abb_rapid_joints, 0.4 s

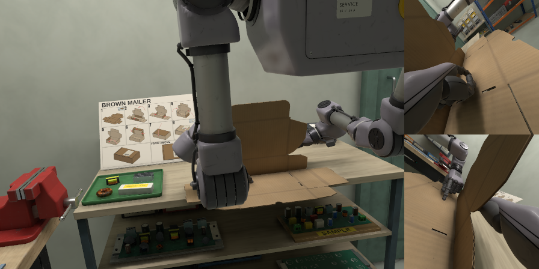R joints 12 1 85 64 -82 -78, 487 -75 878, 11 46 -88, 20 86 47, 29, tips 54 104 74, 30 144 97, 5 153 102, -20 144 97, -44 122 86. L joints -6 -1 107 44 -81 -75, 395 125 847, 15 -17 -97, -27 94 -20, 0, tips 33 -78 95, 27 -113 121, 5 -40 64, -11 -37 59, -27 -36 54. Torso joints 556. Base. Camera -489 296 1268, 96 -9 -25, -12 -99 -8
T_ROB_R: MoveAbsJ [12.2,1.0,84.8,64.4,-81.5,-78.2], vmax, fine, tool0;
T_ROB_R: g_MoveTo 29.1;
T_ROB_R: Set_thumb [54.1,104.4,74.0];
T_ROB_R: Set_index [30.3,143.7,96.8];
T_ROB_R: Set_middle [5.0,153.4,101.8];
T_ROB_R: Set_ring [-20.1,144.2,97.2];
T_ROB_R: Set_little [-44.2,121.7,85.8];
T_ROB_L: MoveAbsJ [-6.0,-1.4,106.5,43.9,-81.4,-74.9], vmax, fine, tool0;
T_ROB_L: g_MoveTo 0.0;
T_ROB_L: Set_thumb [32.7,-78.2,94.7];
T_ROB_L: Set_index [26.8,-113.1,120.7];
T_ROB_L: Set_middle [5.0,-40.1,63.9];
T_ROB_L: Set_ring [-11.2,-37.3,59.0];
T_ROB_L: Set_little [-26.8,-35.7,54.0];
Set_torso [556.2];
Set_base [0.0,0.0,0.0];

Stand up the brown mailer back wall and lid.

T_ROB_R: MoveAbsJ [6.6,1.2,90.0,64.7,-81.3,-78.6], vmax, fine, tool0;
T_ROB_R: g_MoveTo 29.7;
T_ROB_R: Set_thumb [57.8,103.3,73.8];
T_ROB_R: Set_index [30.2,143.1,97.2];
T_ROB_R: Set_middle [5.0,153.6,101.7];
T_ROB_R: Set_ring [-20.2,144.3,97.7];
T_ROB_R: Set_little [-43.9,121.9,85.7];
T_ROB_L: MoveAbsJ [-19.9,-5.1,112.3,43.9,-55.6,-81.0], vmax, fine, tool0;
T_ROB_L: Set_index [25.8,-100.5,124.6];
T_ROB_L: Set_middle [5.0,-40.1,64.2];
T_ROB_L: Set_ring [-11.0,-36.6,59.6];
T_ROB_L: Set_little [-26.5,-35.9,54.5];
Set_base [0.0,-0.1,0.0];
